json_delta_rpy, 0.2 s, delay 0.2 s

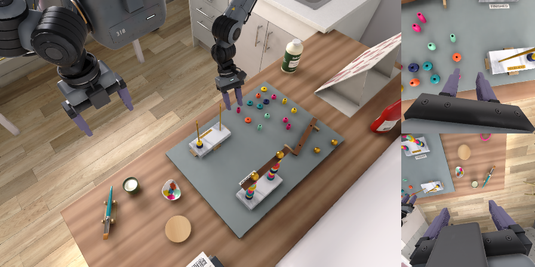R 530 -313 432, 0 0 -100, 0 -100 0, 94. L 502 124 81, 47 -15 -87, -29 -96 0, 39. Base. Camera 949 -357 894, -45 31 -84, 64 77 -6

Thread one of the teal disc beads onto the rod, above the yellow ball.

{"left": {"position": {"x": 3.6, "y": 28.6, "z": -2.4}, "rotation": {"roll": -0.1, "pitch": 0.0, "yaw": 1.8}}}
